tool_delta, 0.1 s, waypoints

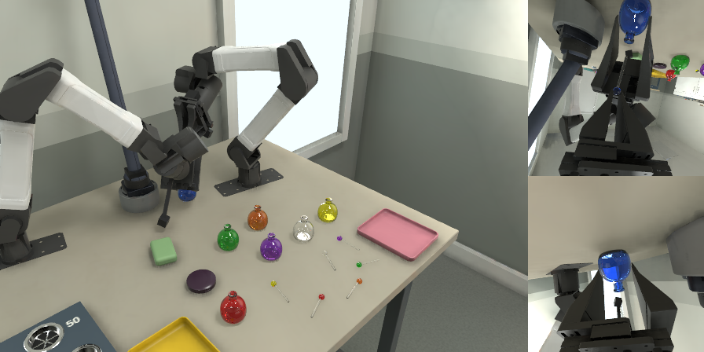R -205 605 952, 8 59 80, -99 0 10, 48. L -202 489 969, -38 46 -80, 91 3 -41, 11. Camera 637, 0 51 86, 100 0 0

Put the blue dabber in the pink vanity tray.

R500500500499501500499 L477517479505523499497
